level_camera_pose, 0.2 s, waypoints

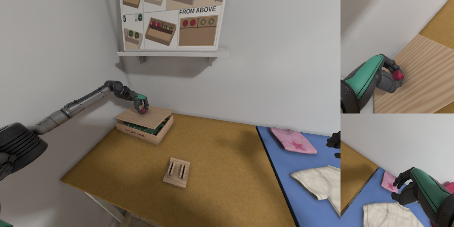R 508 319 220, 7 95 32, 28 -32 90, 16, tips 15 31 124, 23 62 125, 6 62 125, -10 40 66, -22 39 60. L -173 373 552, 4 100 2, -58 4 -81, 11, tips 14 -31 123, 23 -59 126, 5 -54 124, -11 -43 56, -22 -42 51. Base. Head 14 26. Camera 490, -2 58 81, 100 4 0
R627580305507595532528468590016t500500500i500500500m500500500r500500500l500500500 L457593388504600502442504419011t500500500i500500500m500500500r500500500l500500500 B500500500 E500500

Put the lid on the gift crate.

R627580305507595532528468590017m500501500 L456595388504600503442504419000t503477492i498517493m501510495l501501501
